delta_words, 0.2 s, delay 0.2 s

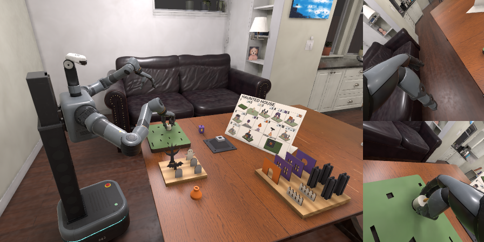R -87 608 1252, 4 100 3, 67 -5 74, 28, tips 17 23 123, 25 68 125, 6 68 124, -14 43 56. L -267 427 1572, 0 100 0, -84 0 -54, 96, tips 17 13 122, 29 -106 123, 6 -107 125, -18 -107 121. Base. Camera 673, 0 42 91, 100 -1 0

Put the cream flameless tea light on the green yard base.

R down 9 tipaway 0 close 15t505536486i498481494m500482492r500500500 L right 0 B500500500
